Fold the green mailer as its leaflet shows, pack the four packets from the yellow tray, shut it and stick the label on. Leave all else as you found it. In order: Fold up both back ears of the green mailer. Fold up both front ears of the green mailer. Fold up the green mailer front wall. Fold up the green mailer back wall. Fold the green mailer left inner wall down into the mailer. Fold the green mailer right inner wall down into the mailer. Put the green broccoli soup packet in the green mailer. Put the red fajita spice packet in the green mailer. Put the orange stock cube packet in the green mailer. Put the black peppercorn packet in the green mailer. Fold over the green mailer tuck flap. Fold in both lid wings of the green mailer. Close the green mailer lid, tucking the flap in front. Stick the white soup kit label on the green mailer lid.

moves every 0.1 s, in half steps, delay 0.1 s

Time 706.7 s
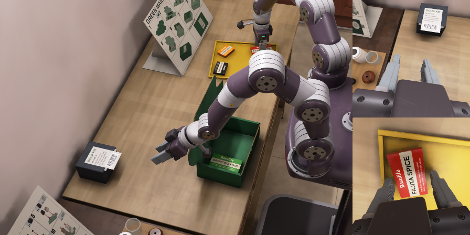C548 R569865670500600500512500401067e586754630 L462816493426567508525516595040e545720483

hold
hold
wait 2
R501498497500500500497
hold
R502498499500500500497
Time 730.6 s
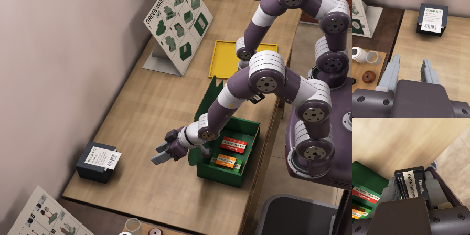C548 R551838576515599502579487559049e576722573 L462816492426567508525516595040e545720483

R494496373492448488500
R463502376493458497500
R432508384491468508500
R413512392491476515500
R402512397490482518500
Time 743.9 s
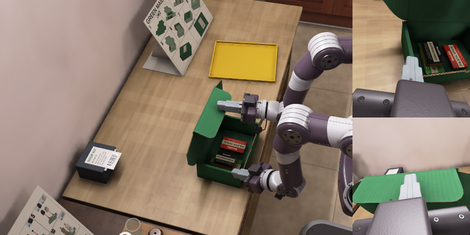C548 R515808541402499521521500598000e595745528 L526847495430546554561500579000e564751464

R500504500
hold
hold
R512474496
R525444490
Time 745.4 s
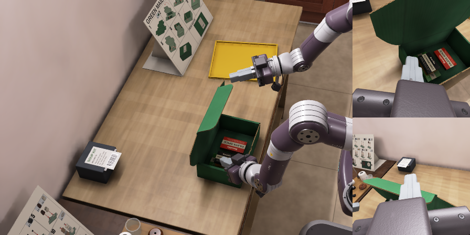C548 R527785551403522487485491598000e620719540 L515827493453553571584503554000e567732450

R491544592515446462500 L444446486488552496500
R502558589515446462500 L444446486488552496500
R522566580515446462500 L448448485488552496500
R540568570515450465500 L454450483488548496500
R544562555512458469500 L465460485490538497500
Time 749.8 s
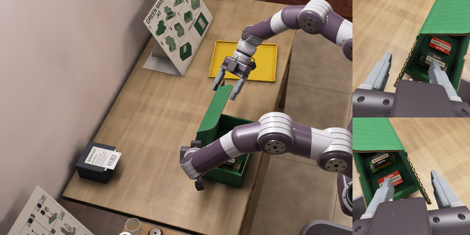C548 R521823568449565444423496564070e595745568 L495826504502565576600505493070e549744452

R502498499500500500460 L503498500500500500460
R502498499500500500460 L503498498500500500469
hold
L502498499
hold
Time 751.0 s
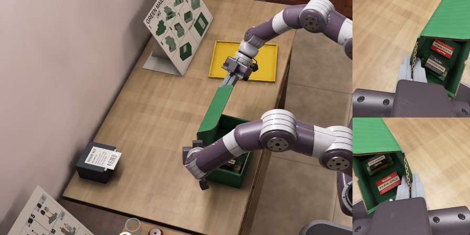C548 R521823567443565450431495572006e597741567 L496825505494565576600504504007e552741452

R506498491499540498500 L512500499500458500500
R504498492499540498500 L510502500500460500500
R506498491499540498500 L510500503500460500500
R506498491497540500500 L510500503500460497500
R506498491497540500500 L510500503500462497500
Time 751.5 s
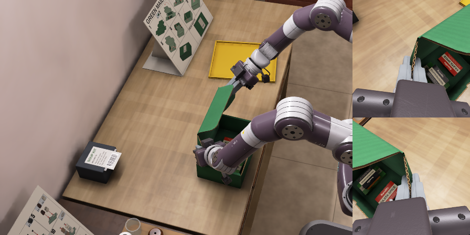C548 R522823565428564474463496593006e602734558 L498825505466564569591503542007e561733455

R503498490497540500500 L510500503500462500500
R501498492498540501500e506492459 L510500503500460500500
R501498492497540500500 L508502504502460499500
R501498492497540500500 L506502505502460499500
R500498490497540500500 L506502505502460499500e525498532
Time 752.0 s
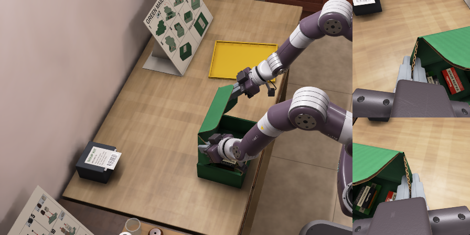C548 R523823563422563501499498600006e605732548 L500825506444563553570502571007e570731460

R500500490497540500500e502504479 L506502505502460499500e520500532
R500498490497540500500e488498462 L505502507502460499500
R499498491497542500500e483500463 L505502507502460499500
R500500490497538502500e480500468 L506502505502462499500e503502522
R510504490500524510500e488508476 L512506499506476508500e509512523
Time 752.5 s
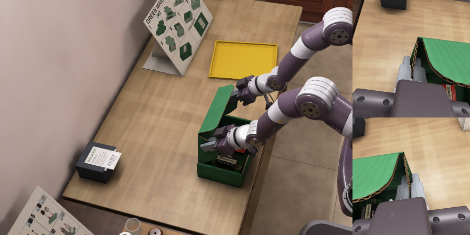C548 R523823561427563528536499593006e604732537 L501825508428563530539501592007e576731469

R519504489507508520500 L519510492508490519500
R525508490509500523500 L522512489509498523500
R523510491509498523500 L519514489509498523500
R521512492507500524500 L517516490509500523500
R521514492507500524500 L519518489510498525500
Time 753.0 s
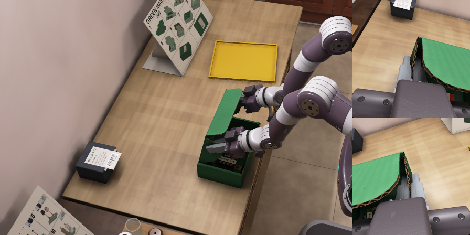C548 R527825559421548539545502589006e602737533 L506827507417548527530498595007e578736473

R520514491509500523500 L517520490512498524500
R521516492509500523500 L517522490511498522500
R520518493509500523500 L514522492511498522500
R520518493507500524500 L514524492511498522500
R519520492507500524500 L513524491511498522500
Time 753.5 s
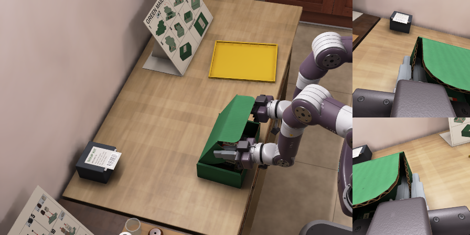C548 R532829557412524542544504590006e598750531 L511831505408524531531496595007e576749478

R517520493509500523500 L511524492511500522500
R515520494508500521500 L511526492511500522500
R515520494507500520500 L511524495511498522500
R510514497504500512500 L507518495506498513500
hold
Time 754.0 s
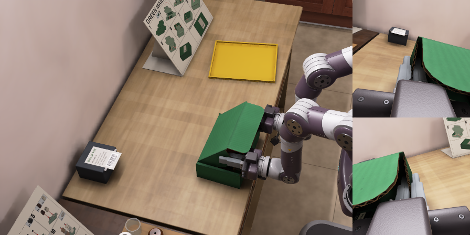C548 R536834555410499543543505590006e593768529 L515836503405500532532494595007e573767482

L499504498
R503498500496500498500
hold
hold
R503500500496500498540
R503500500496500498540
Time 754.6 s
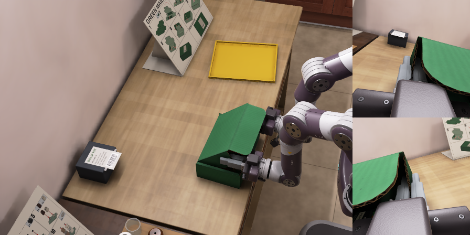C548 R536835555410497543543505590006e593770529 L516837503405497532532494595007e573769483

R500498500497500500540
R499498498499500498519
hold
R503498498
R508498494
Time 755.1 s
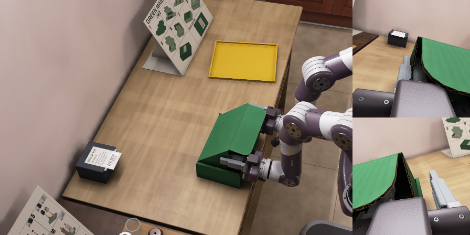C548 R536835555410498543543506590065e593769529 L516837503405497532532494595007e573769483

R525498487
R544500479
R559500473
R564498477
R557496518505492497500
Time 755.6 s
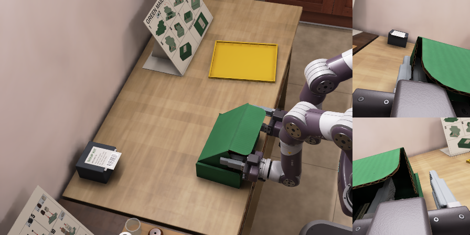C548 R545836551410499543543506590065e595769525 L516837503405497532532494595007e573770483

R547490563507484490500
R538468578512470482500
R532438563517458476500
R522410531522450472500
R506402498525446470500
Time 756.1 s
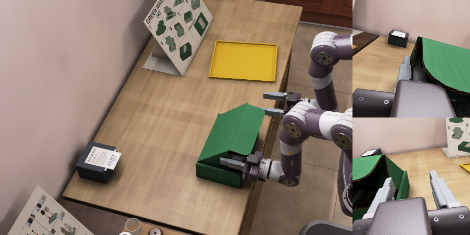C548 R557829563403508524524494597065e604758552 L516837503405497531532494595007e573770483

R486416463527442466500
R468440437526442464500
R450464415526444464500
R437478397526444464500
R433486391526442464500
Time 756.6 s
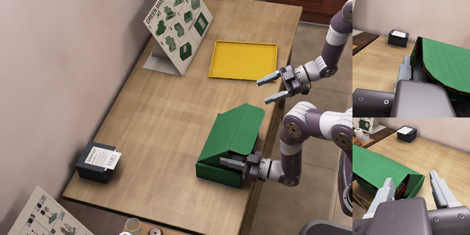C548 R553811553409536482471473592065e622726551 L516837503405497531532494595007e573770483

R434486390526442464500
R435486391526442464500
R439488393526444467500
R442504401524448468500
R448524412522454472500
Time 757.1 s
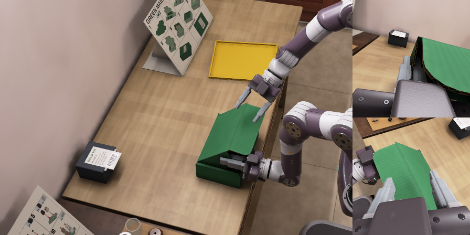C548 R536808526442568456423472557065e613718540 L516837503405497531532494595007e573769483

R465548444515472482500
R487558475505488494500
R499540491
hold
hold
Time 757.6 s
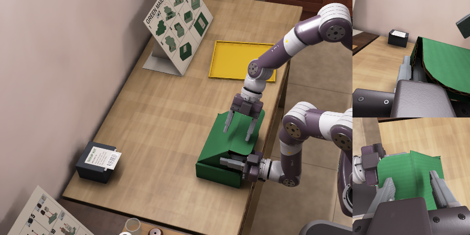C548 R529819514463580453409479536066e599726536 L516837503405497532532495595007e573770483

hold
L500500500500500497518
hold
hold
hold
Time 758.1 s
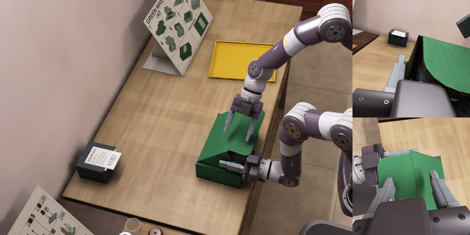C548 R529819514463580453409479536065e599726536 L515838503405497532532494595025e573770483

hold
L506498498
L518498495
L540498487
L558498481
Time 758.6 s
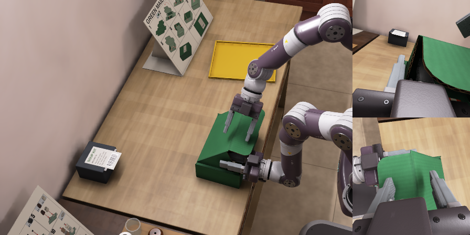C548 R529819514463580453409479536066e599726536 L517838503405498532532494595025e574770483

L567500477
L558500481
L530498491
hold
hold
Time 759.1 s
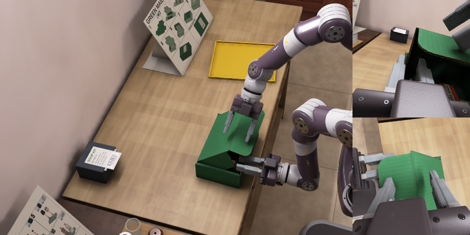C548 R529819514463580453409479536065e599726535 L530838498405498532532494595025e581770486

hold
hold
L497504495492508489476
L493508490484518477500
L488510486476528466500
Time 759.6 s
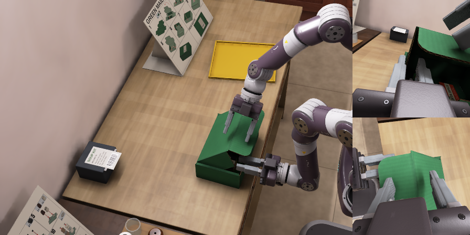C548 R528819514463580453409479536065e599726535 L529838498406502533533495594007e579769485

L488514484473534458500
L488520484472538456500
L492528486472536461500
L495538493482524474500
L497544502491510487500
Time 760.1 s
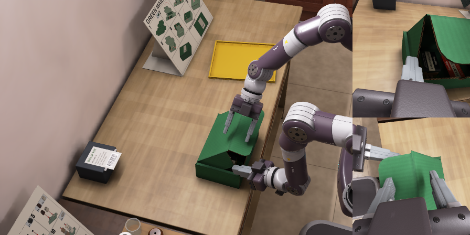C548 R528819514463580453409479536065e599726535 L526843495426541553558500581000e568750464

L499532506
hold
hold
hold
R497516502
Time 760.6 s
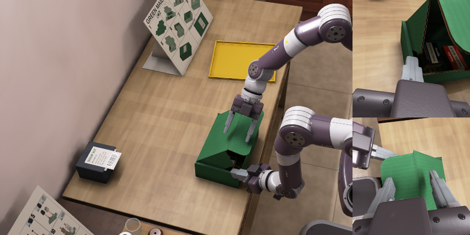C548 R529819514463580453409479536065e599726535 L525848495430545555562500579000e565752463

R495530503500502500500
R493536505
R492536503
R492536503
R492536503
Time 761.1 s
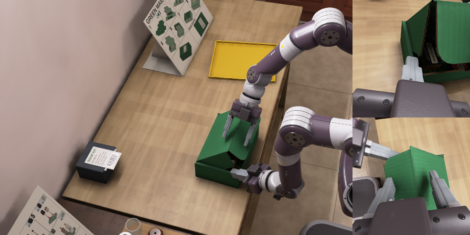C548 R527826514462580453409479537065e595730536 L525847495430545555562500579000e565752463

R491534504
R491538504
R489538505
R492536506
R497532502
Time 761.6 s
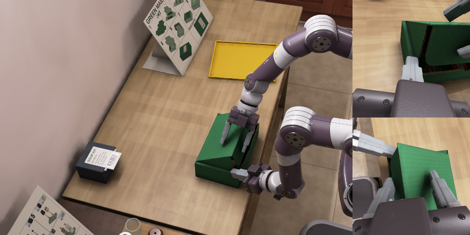C548 R526835515463580453409479536066e590737537 L525847495430545555562500579000e565752463

R501528502
R504522499
R506520498499500496500
R508518497498500494500
R508516497497500492500
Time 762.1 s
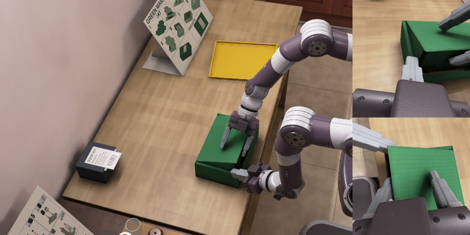C548 R526840515462580453409478536067e588740537 L525847495430545555562500579000e565752463

R508512497
hold
hold
hold
R514506495499502496526
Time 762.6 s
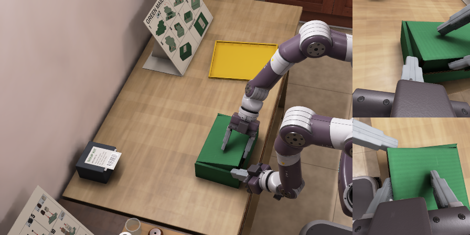C548 R527842515463580452409480537068e588741537 L525847495430545555562500579000e565752463

R521508492
R517510493
R508512494
R505516497 L503508500
R505520497 L503500500
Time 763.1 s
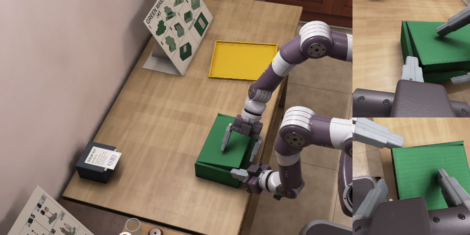C548 R529844514464580453409481538094e588741536 L525847495430545555562500579000e565752463

R506522498 L500492497
R506520498 L500484493
R506516498 L497480485
R504510499 L496480483
L496486488
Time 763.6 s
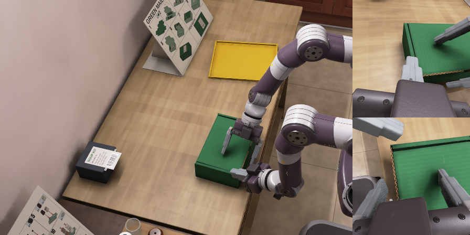C548 R530848513463580453409481537094e587744536 L524844493431547555562500579000e566748461

R506504498
R506490498
R506472498
R505452497
R505448497
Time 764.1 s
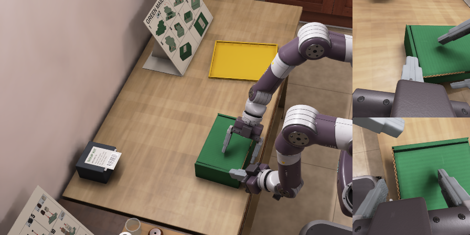C548 R530845513464580453409482538094e588742536 L524843492431547555562500579000e567747459

R504466499
hold
R500498500
hold
R504498502499504498460 L497498500497500502540
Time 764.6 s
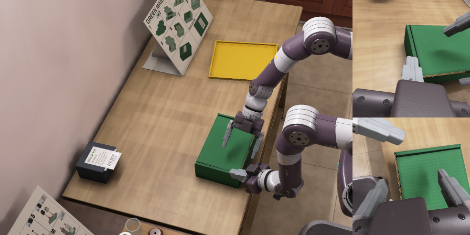C548 R530839513464581453409482538094e591737536 L524843492431547555562500579000e567747459

R507492517496522498460 L470486499485504510500
R511486536492540499460 L438474499471510518500
R513484550489554498460 L416468498458514524500
R515484556486562498460 L403466495454514528500
R516484557488564496485 L399474496452514529500
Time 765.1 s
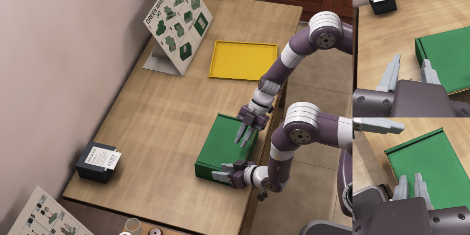C548 R532836521452578460425487565000e595734538 L510839491428549549566527570040e567743458

R517482559488566496500 L398486494450514530500
R517482559488566496500 L399498496451514532500
R517482562488566496500 L396506495451514532500
R518484561488564496500 L396512495450514530500
R520484559488564496500 L399514496452514529500
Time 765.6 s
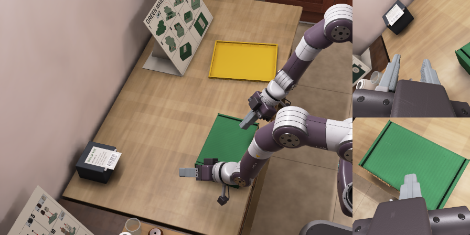C548 R537832537437576484474499597000e605729539 L482838490420547538560569540040e560747459

R520484559488566496500 L402514496452514529500
R522484558489564498500 L406514495455514530500
R519486551489554498500 L422512497461512525500
R514488537492540499500 L442510497471508518500
R508492521496522498500 L470504499485504510500
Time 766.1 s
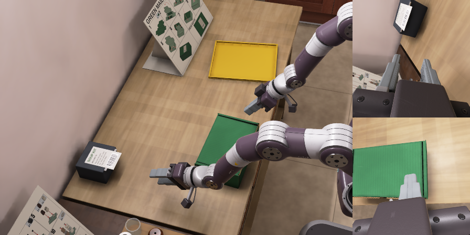C548 R542829551437577509527511596000e614727537 L458842489414541532544590502040e550762460

L492500499
hold
hold
B500501499
B502508493
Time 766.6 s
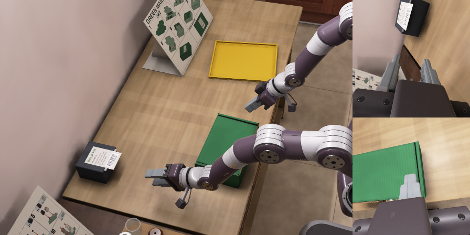C548 R543828552438578512533512594000e615726537 L455842489414539531541591498040e549765460

B506521481
B510536467
L494502492500500500500 B513548456
L497502492 B515555450
B516558447
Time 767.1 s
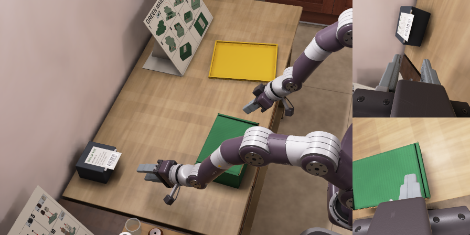C548 R540828550440578518542512590000e611726529 L447842496417539540540591493040e539765457

B516555449
B513548456
B510536467
B506522480
hold
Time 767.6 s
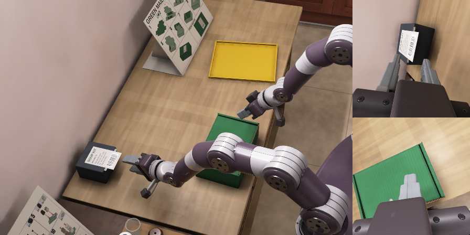C548 R535828545444578528556511582000e603726513 L435843507425539552539591487040e519765455

hold
hold
hold
hold
hold
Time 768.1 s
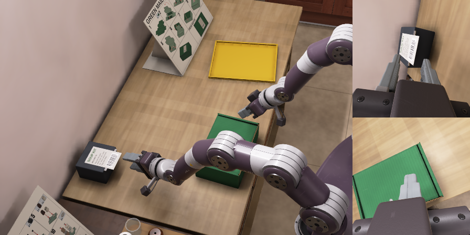C548 R536828546443578528556512582000e602726512 L436842508425539553538591487040e518765455

hold
L503496500
hold
hold
E501500
E514500
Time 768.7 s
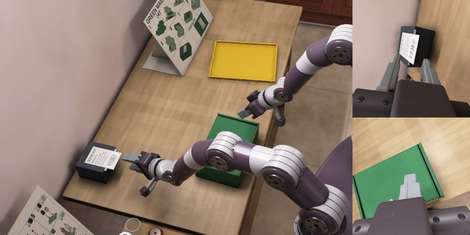C548 R536828546443578528556512582000e602726512 L436842508425539553538591487040e518765455

E539500
E565501
E577501
E567501
hold
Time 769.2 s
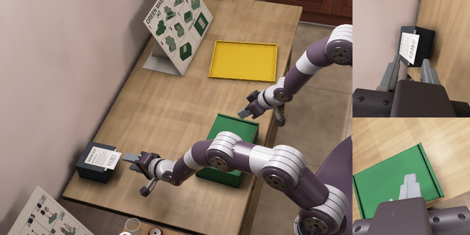C548 R536828546443578528556512582000e602726512 L436842508425539553538591487040e518765455

hold
hold
hold
hold
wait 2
R498498501502482503500 L503498501
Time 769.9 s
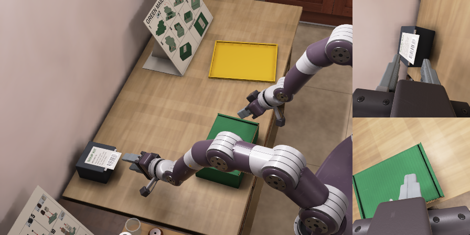C548 R536828546443578528556511582000e602726512 L436842508425539553538591487040e518765455

R495498503503464505500
R495500503501450506500 L504498502
R495500503502440508500 L503498505
R497500502503434510500
R498500501503432510500 L504498502
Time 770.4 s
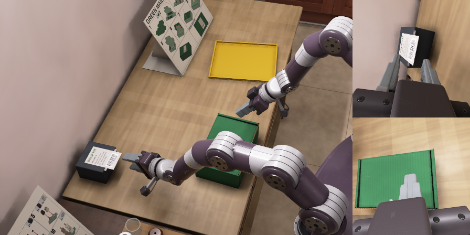C548 R534828547433574506521511597000e600726521 L436842508425539553538591487040e518765455

R500500500503432510500 L504496502
R501500502503432510500 L504496502
R501500502503434510500 L504498502
R504500502503434510500
R504500502503434510500 L503498501
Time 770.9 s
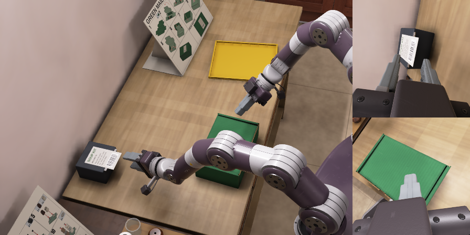C548 R534828548435569467461507592000e597732536 L436842509425539553538591487040e518765456

R506500503505434509500 L501498502
R506502503504444507500
R506502503502456508500 L503498501
R503500501501472506500
R502498499501490502500
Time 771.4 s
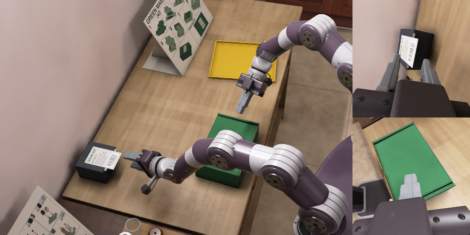C548 R535829549454567441421500562000e593742545 L436842510425539553538591487040e518765456

hold
hold
L483516507508500521488
L465532516515500542500
L453542518517500550500
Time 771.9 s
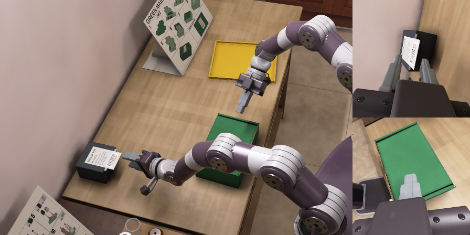C548 R535829549455567441420500560000e592743546 L434845511422530554530595490028e518769457

L446534518515498547500
L447524517512498532500
L455510514507500519500
L475500508503500510500
L493498500
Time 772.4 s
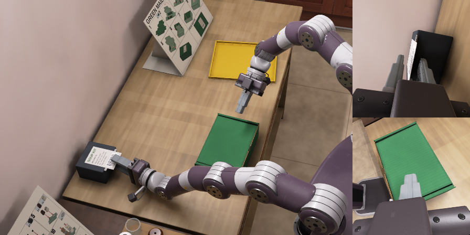C548 R535829549455567441420500561000e592743546 L421851516417501556501600500028e514803457

hold
hold
L502498499500500500472
hold
hold
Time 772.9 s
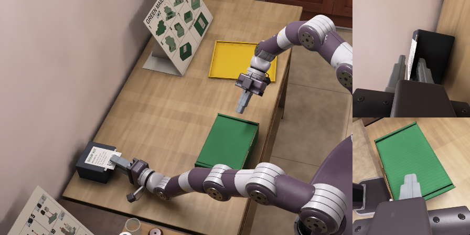C548 R535829549455567441420500560000e592743546 L421851516417500555500600500008e515805457

hold
hold
hold
L502490499
L502484499
L503476498
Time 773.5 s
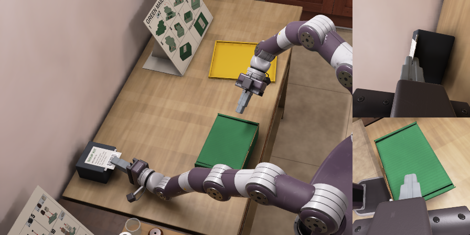C548 R535829549455567441420500560000e592743546 L421851516417500555500600500000e514805457

L503472498
L503462498
L504454500
L518440499
L540432497
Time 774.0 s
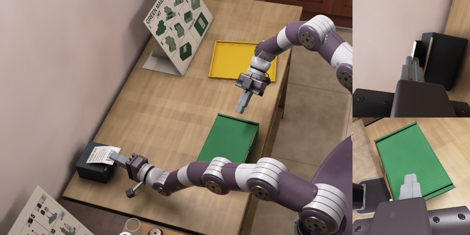C548 R535829549455567441420500560000e592743546 L421843516417500555500600500000e514796458

L577442501
L610460510500502500500
L624478514
L627484516
L626488517501502502500
